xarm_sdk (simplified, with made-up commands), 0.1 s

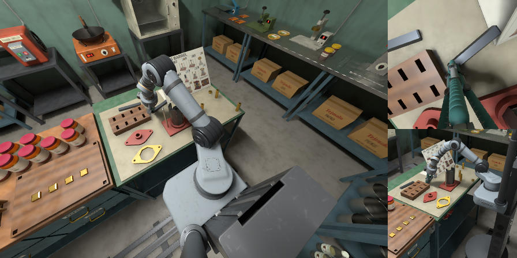R 709 23 36, 37 0 -93, 25 -96 10, 3. Base. Camera -3 129 746, 46 -31 -83, -56 -83 0
arm.set_servo_cartesian([708.7, 23.1, 36.2, 173.8, -20.8, 16.5])
arm.set_gripper_position(17)
base.move(0.0, 0.0, 0.0)

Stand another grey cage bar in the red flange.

arm.set_servo_cartesian([703.1, 22.1, 25.3, 174.3, -19.3, 16.0])
arm.set_gripper_position(42)
